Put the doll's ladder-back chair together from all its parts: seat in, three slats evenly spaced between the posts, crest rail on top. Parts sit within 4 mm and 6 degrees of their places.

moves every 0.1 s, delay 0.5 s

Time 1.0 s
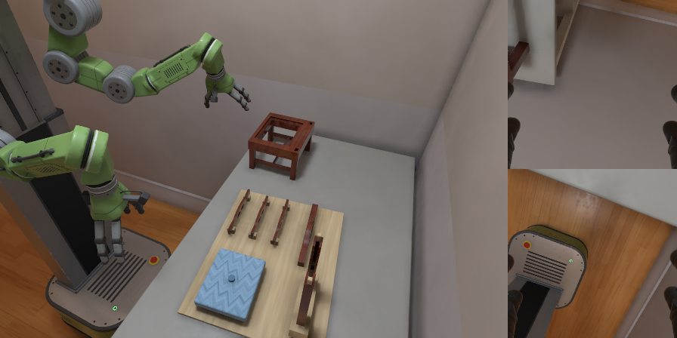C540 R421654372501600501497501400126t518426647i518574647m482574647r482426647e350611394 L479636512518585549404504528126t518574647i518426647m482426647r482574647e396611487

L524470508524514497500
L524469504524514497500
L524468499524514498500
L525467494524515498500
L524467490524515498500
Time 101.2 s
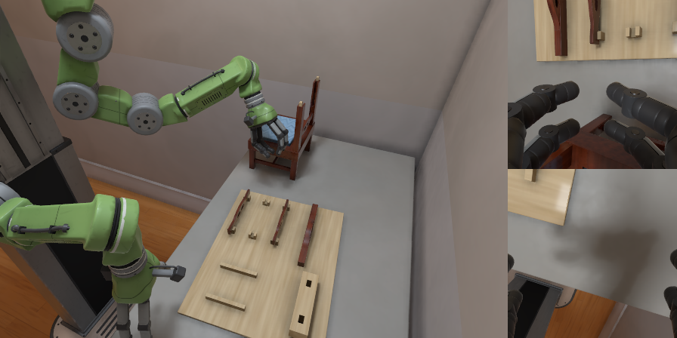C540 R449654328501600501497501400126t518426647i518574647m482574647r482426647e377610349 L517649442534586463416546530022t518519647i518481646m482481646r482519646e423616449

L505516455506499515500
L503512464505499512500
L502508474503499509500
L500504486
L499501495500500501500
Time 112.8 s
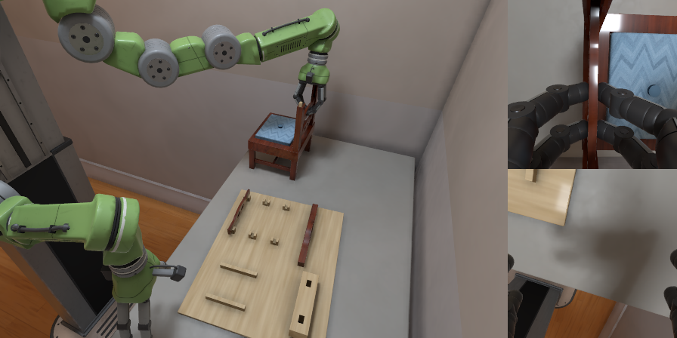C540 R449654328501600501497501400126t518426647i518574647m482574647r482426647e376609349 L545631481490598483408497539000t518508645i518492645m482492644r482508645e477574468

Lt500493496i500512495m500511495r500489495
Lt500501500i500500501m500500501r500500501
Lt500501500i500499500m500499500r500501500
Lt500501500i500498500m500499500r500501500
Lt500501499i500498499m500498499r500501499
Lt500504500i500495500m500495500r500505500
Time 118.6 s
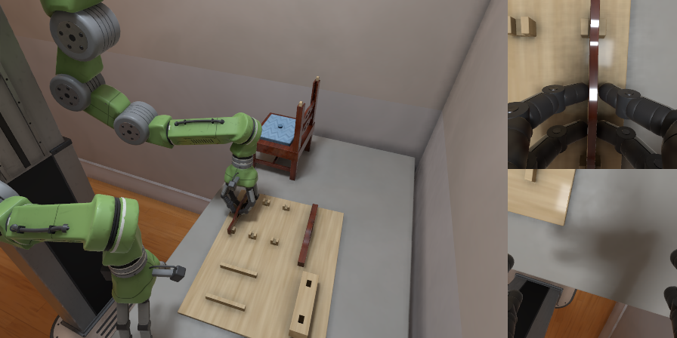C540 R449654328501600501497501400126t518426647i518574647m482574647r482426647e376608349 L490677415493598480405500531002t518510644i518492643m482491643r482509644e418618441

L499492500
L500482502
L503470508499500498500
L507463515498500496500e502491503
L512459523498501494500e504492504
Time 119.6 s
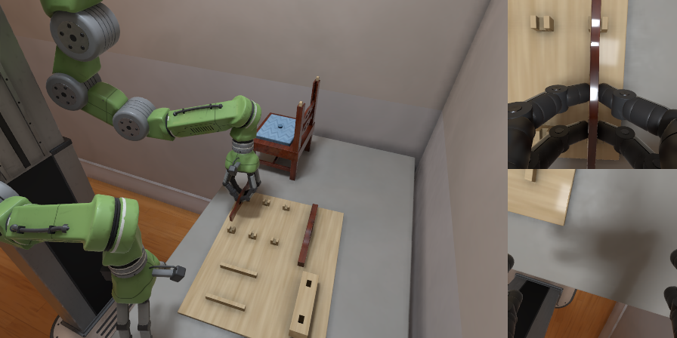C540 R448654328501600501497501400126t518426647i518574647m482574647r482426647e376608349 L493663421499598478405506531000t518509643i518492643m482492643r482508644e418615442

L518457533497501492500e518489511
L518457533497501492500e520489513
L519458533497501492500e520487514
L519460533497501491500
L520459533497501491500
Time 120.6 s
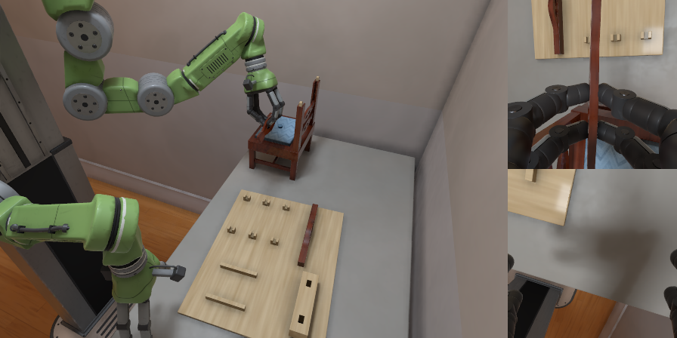C540 R449654328501600501497501400126t518426647i518574647m482574647r482426647e376608349 L514619455527590466414538533000t518509643i518492643m482492643r482508644e433600455

L536482529
L539495524501500500500
L534506517502500502500
L526511511503500502500
L513513505
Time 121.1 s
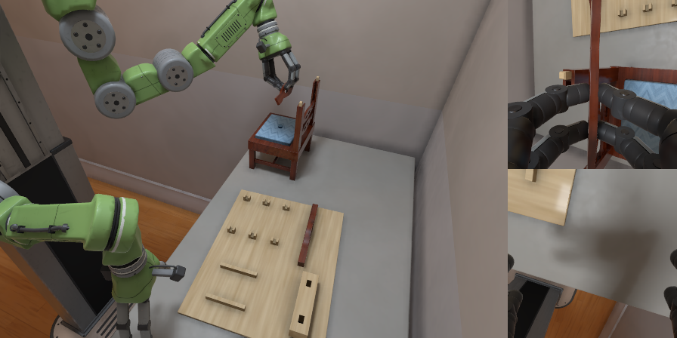C540 R449654328501600501497501400126t518426647i518574647m482574647r482426647e376608349 L528601473535585461419549533000t518509643i518492643m482492643r482508644e446586467

L504512501
L498508499
hold
hold
hold
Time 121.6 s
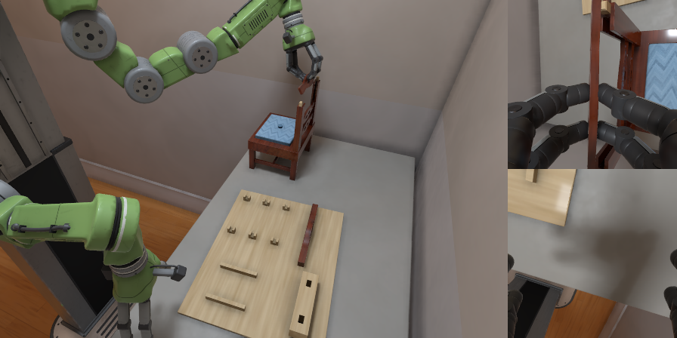C540 R449654328501600501498501400126t518426647i518574647m482574647r482426647e376608349 L543603482532587463418545535000t518509643i518492643m482492643r482508644e460580473

hold
hold
L498500498502499499500
L498502498504499498500
L498503498505500498500
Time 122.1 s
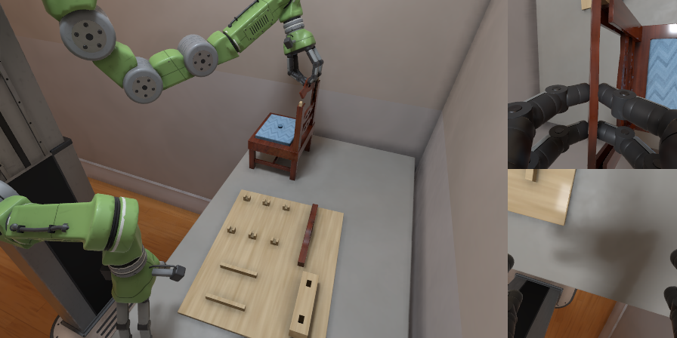C540 R449654328501600501497501400126t518426647i518574647m482574647r482426647e376608349 L543605482533587463418546535000t518509643i518492643m482492643r482508644e460582473

L498503499504500498500
L499504500503500499500
L499505501
L498504499
L497503498
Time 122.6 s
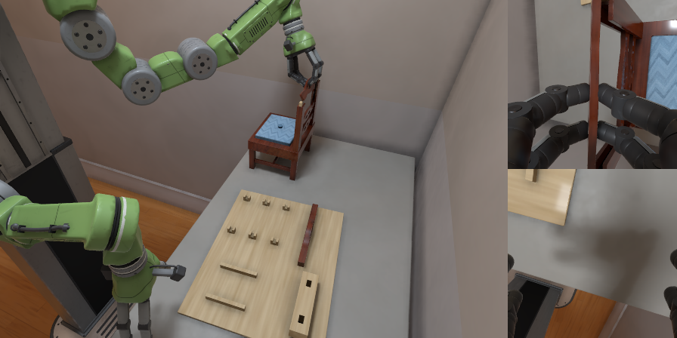C540 R449654328501600501497501400126t518426647i518574647m482574647r482426647e376608350 L543606481535588467419546537000t518509643i518492643m482492643r482508644e459585472

L497501497
L498501497499500500500
L499502498498500501500
L499502499498500501500
L499502500498500501500
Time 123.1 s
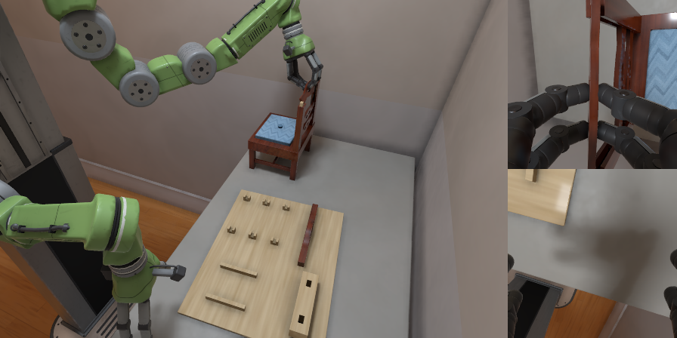C540 R449654328501600501497501400126t518426647i518574647m482574647r482426647e376608349 L543609481535588470419545538000t518509643i518492643m482492643r482508644e458587471

L499502500498500501500
L498501500498500502500
L498501500500500504500e505497501
L499501500502500505500e508495500
L499501500504500507500
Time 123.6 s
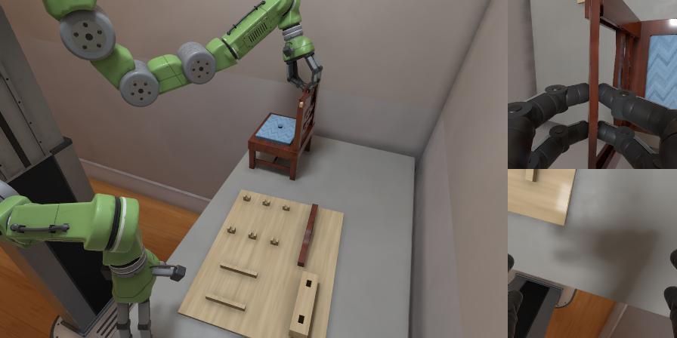C540 R449654328501600501497501400126t518426647i518574647m482574647r482426647e376608349 L543610481534588466418545536000t518509643i518492643m482492643r482508644e459587471

L499502500504500508500
L500502500504500508500
L500502500505500510500
L500502499506500511500
L501502499506500512500
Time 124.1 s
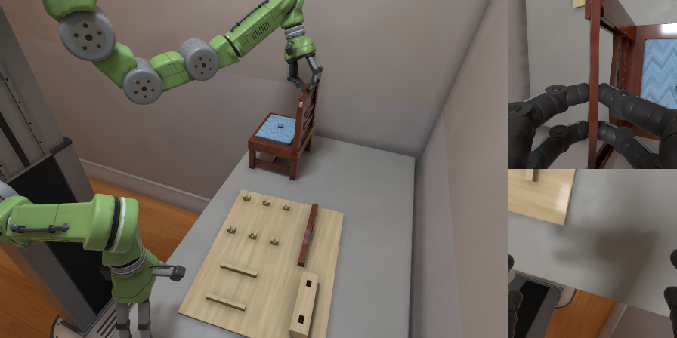C540 R449654328501600501497501400126t518426647i518574647m482574647r482426647e376609349 L543610481527590466415539536000t518509643i518492643m482492643r482508643e461583472

L501502499506500511500
L501503499505499510500
L501503499504499508500
L501502498504500507500
L501502498504500506500
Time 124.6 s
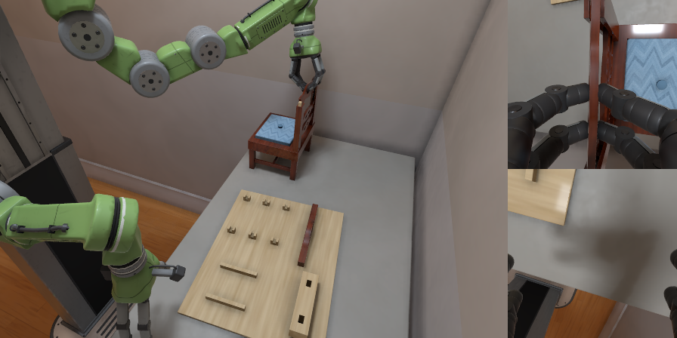C540 R449654328501600501497501400126t518426647i518574647m482574647r482426647e376609349 L543610482511596473410521539000t518509643i518492643m482492643r482508643e468573471

L502503498503500505500
L502504497502500504500
L500503498
hold
hold
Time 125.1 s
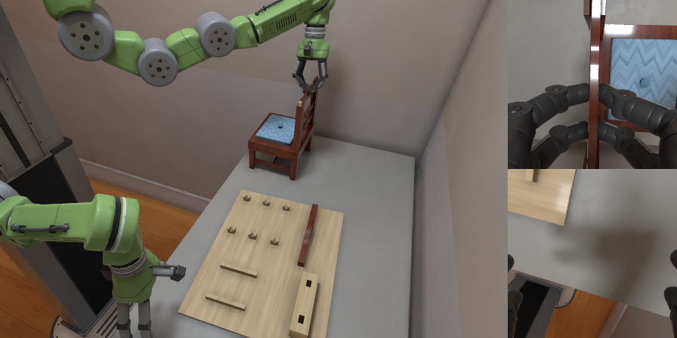C540 R449654328501600501497501400126t518426647i518574647m482574647r482426647e376609350 L544612481496598480408504539000t518509643i518492643m482492643r482508644e475566469

hold
L498504500
L498510499
L498514499
L499512499
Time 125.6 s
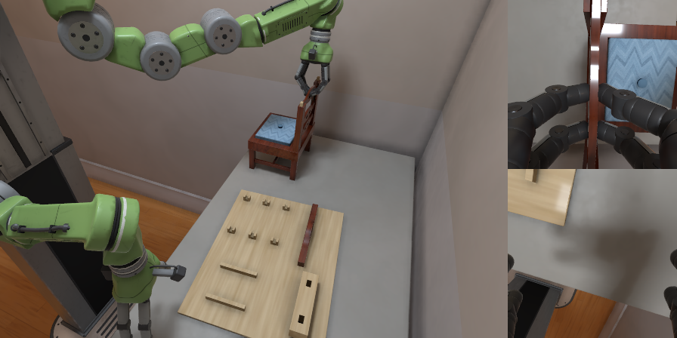C540 R449654328501600501497501400126t518426647i518574647m482574647r482426647e376609350 L545614481492598482408500539000t518509643i518492643m482492643r482508644e477564469

L498510500
L498507500
hold
L498502499
hold
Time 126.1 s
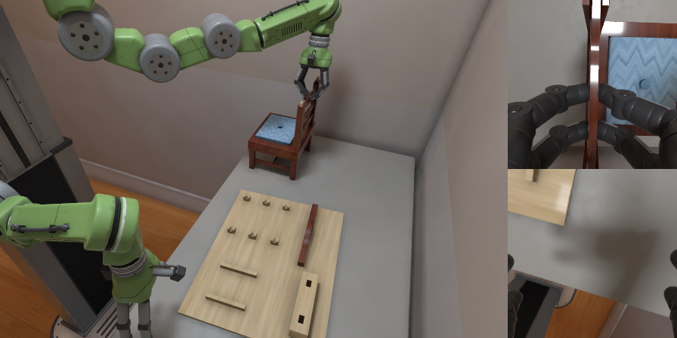C540 R449654328501600501497501400126t518426647i518574647m482574647r482426647e376609350 L545619481492598482408500539000t518509643i518492643m482492643r482508644e477568468

hold
L499500500
hold
hold
L498500499
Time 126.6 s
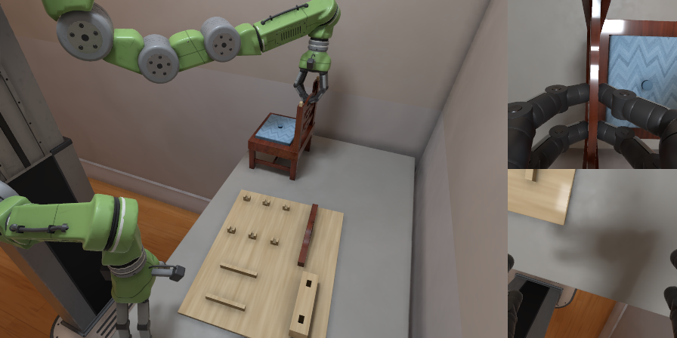C540 R449654328501600501497501400126t518426647i518574647m482574647r482426647e376609350 L545620481492598482408500539000t518509643i518492643m482492643r482508643e477570469

Lt500481489i500529482m500531480r500467478
Lt500491496i500514493m500515493r500484492
Lt500501500i500501500m500501500r500499500
Li500499500m500499500r500501500
Lt500501500i500499500m500499500r500501500
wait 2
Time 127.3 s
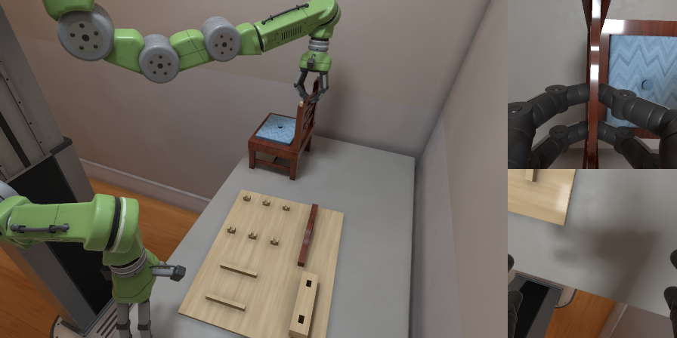C540 R449654328501600501497501400126t518426647i518574647m482574647r482426647e376609350 L545620481492598482408500539001t518509643i518492643m482492643r482508644e477569469

L498493499m500500499
L498485499t500500499r500499499
L501474494499500497500t500508500i500492500m500492500r500508500
L504466487498500493500t500515502i500485502m500485502r500515501
L508472478497499488500i500485503r500517502
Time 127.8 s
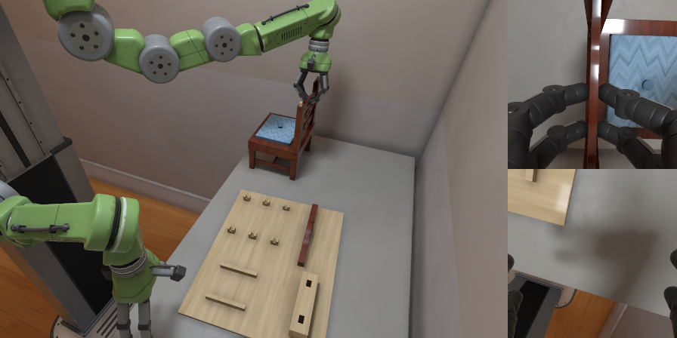C540 R449654328501600501497501400126t518426647i518574647m482574647r482426647e376609350 L545621481492598482408500539005t518511644i518490643m482490644r482511644e477570469

L512485471495498484500t500507502i500491502m500492502r500512501
L514495466494498482500i500496501m500497501r500504501
L515497466493499481500r500499501
L515498465493499481500m500499501
L514499462494498481500
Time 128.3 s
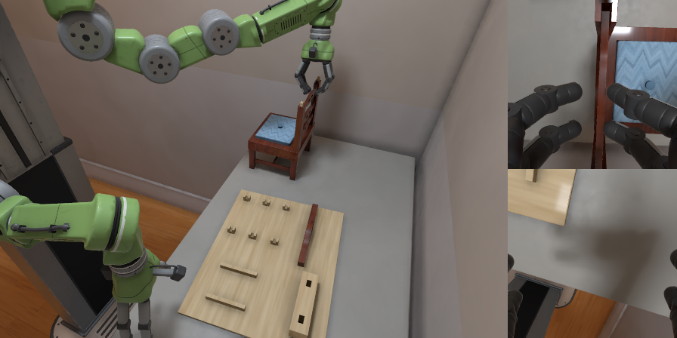C540 R449654328501600501497501400126t518426647i518574647m482574647r482426647e376608350 L548609477502598480408510538030t518524645i518478645m482478645r482523645e475565467

L511505458496498483500
L508513452497498486500
L503523450500497491500
L498529451503497496500
L492534455505497501500
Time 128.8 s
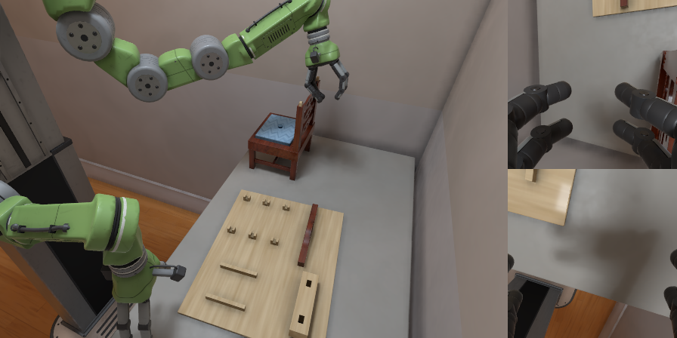C540 R449654328501600501497501400126t518426647i518574647m482574647r482426647e376608350 L557607458534589471416543533035t518526646i518474646m482474647r482527647e468583460

Re501499500 L488537459506498505500e494521475
L485539463507498509500e497515476
Re501499500 L484540465508497511500e500509476
L483541466509497512500
L482543467510498513500
